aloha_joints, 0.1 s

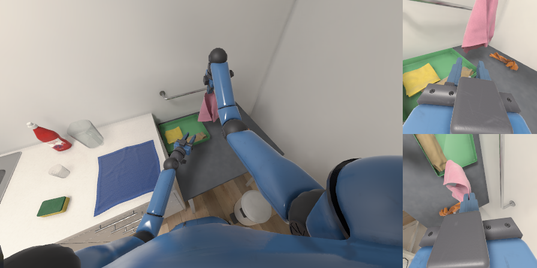R joints -3 59 68 1 -107 -94, 761 -178 1161, 34 4 -94, 93 12 34, 2. L joints -22 0 96 39 -18 -39, 598 -37 972, 83 -54 -14, -55 -84 0, 36. Torso joints 703. Base. Head -10 52. Camera 104 -13 1622, 60 -11 -79, -17 -98 0
[-0.377, 0.003, 1.679, 0.685, -0.321, -0.688, 0.38, -0.047, 1.027, 1.187, 0.025, -1.867, -1.640, 0.02, 0.703, 0.000, 0.000, 0.000, -0.176, 0.909]

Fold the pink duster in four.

[-0.390, 0.007, 1.674, 0.656, -0.311, -0.659, 0.38, -0.059, 1.026, 1.190, -0.022, -1.878, -1.629, 0.00, 0.703, 0.000, 0.000, 0.000, -0.176, 0.909]
